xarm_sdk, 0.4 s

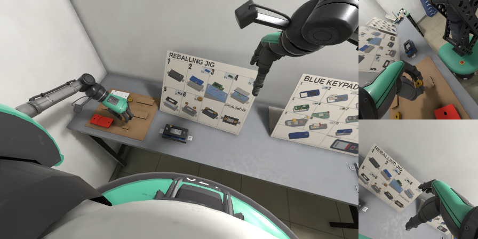R 420 -100 391, 0 0 -100, 100 0 0, 96, tips 15 -12 123, 21 106 124, 4 106 125, -13 107 122, -28 104 102. L 374 372 55, 0 0 -100, -1 100 0, 15, tips 16 -31 123, 24 -59 124, 5 -63 125, -10 -40 61, -21 -40 55. Base. Camera 68 18 666, 51 13 -85, 25 -97 0
right.set_servo_cartesian([419.6, -100.4, 390.6, -179.9, 0.0, 90.0])
right.set_gripper_position(850)
right.move_thumb(14.9, -12.0, 123.1)
right.move_index(21.1, 105.6, 124.2)
right.move_middle(3.9, 106.3, 125.3)
right.move_ring(-12.6, 106.7, 121.6)
right.move_little(-28.2, 104.4, 102.2)
left.set_servo_cartesian([373.7, 371.7, 55.5, -179.9, -0.1, -179.6])
left.set_gripper_position(133)
left.move_thumb(15.9, -31.2, 123.3)
left.move_index(23.6, -59.3, 124.0)
left.move_middle(5.2, -63.0, 125.1)
left.move_ring(-9.7, -39.9, 61.4)
left.move_little(-20.7, -39.8, 55.4)
base.move(0.0, 0.0, 0.0)

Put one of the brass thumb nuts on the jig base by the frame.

right.set_servo_cartesian([419.0, -100.5, 390.8, -180.0, 0.0, 90.0])
left.set_servo_cartesian([374.7, 319.9, 93.6, -180.3, 0.1, -151.3])
left.set_gripper_position(4)
left.move_thumb(15.9, -50.2, 117.3)
left.move_index(22.4, -51.8, 122.1)
left.move_middle(5.2, -49.8, 120.1)
left.move_ring(-9.6, -40.9, 56.9)
left.move_little(-20.7, -40.3, 52.2)
